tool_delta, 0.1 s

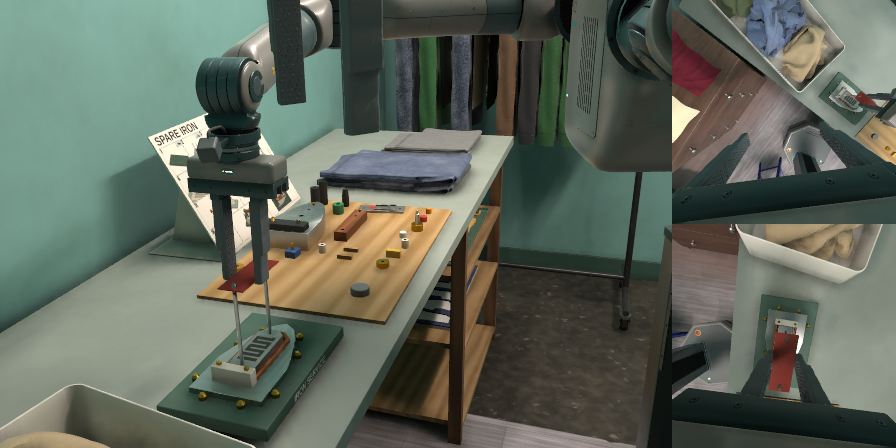R -144 389 855, -1 100 -2, -93 0 36, 39. L -15 95 526, 0 100 0, -41 0 91, 128. Base. Camera 565, -2 35 94, 100 4 0

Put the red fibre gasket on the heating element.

R500500511500500500495 L500500500 B500500500
